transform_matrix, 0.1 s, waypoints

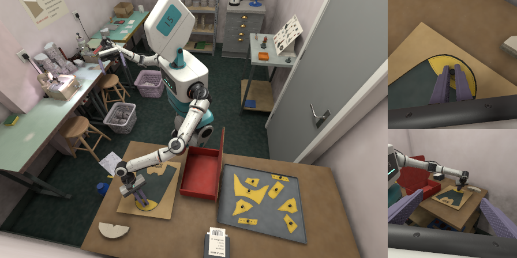R 392 -278 428, 14 96 -23, 98 -16 -10, 128. L 577 463 36, -6 54 -84, 99 11 0, 12. Base. Camera 477 860 1078, -31 -53 -79, -85 53 -2
right matrix: 0.131 0.982 0.135 0.392 0.212 -0.161 0.964 -0.278 0.969 -0.098 -0.229 0.428; gripper: 0.128
left matrix: -0.090 0.994 -0.059 0.577 0.838 0.107 0.535 0.463 0.538 -0.001 -0.843 0.036; gripper: 0.012
base: 0.000 0.000 0.000

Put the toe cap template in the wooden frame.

left matrix: -0.090 0.994 -0.058 0.579 0.838 0.107 0.535 0.467 0.538 0.000 -0.843 0.036; gripper: 0.000
base: 0.000 0.000 0.001
